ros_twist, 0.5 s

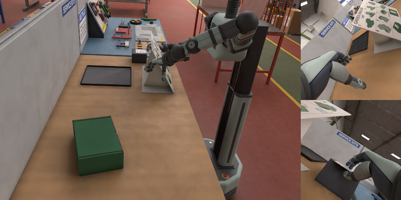R 454 -430 77, 77 36 -53, 57 -2 82, 16, tips 13 26 105, 20 54 106, 5 54 105, -8 34 55. L 480 282 208, 12 -16 -98, -63 75 -20, 75, tips 13 4 105, 18 -83 105, 3 -83 105, -11 -83 102. Base. Camera 648 1486 747, -10 -86 -49, -99 8 7

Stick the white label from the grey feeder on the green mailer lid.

right_twist: {linear: {x: 0.000, y: 0.000, z: 0.000}, angular: {x: 0.00, y: 0.00, z: 0.00}}
right_gripper: {position: 0.000}
right_thumb: {thumb_x: 0.000, thumb_y: 0.017, thumb_z: 0.000}
right_index: {index_x: 0.000, index_y: -0.018, index_z: 0.000}
right_middle: {middle_x: 0.000, middle_y: -0.005, middle_z: -0.001}
right_ring: {ring_x: 0.000, ring_y: 0.000, ring_z: 0.000}
left_twist: {linear: {x: 0.000, y: 0.000, z: 0.000}, angular: {x: 0.00, y: 0.00, z: 0.00}}
left_gripper: {position: 0.074}
left_thumb: {thumb_x: 0.000, thumb_y: 0.000, thumb_z: 0.000}
left_index: {index_x: 0.000, index_y: 0.000, index_z: 0.000}
left_middle: {middle_x: 0.000, middle_y: 0.000, middle_z: 0.000}
left_ring: {ring_x: 0.000, ring_y: 0.000, ring_z: 0.000}
cmd_vel: {linear: {x: 0.000, y: 0.000}, angular: {z: 0.000}}
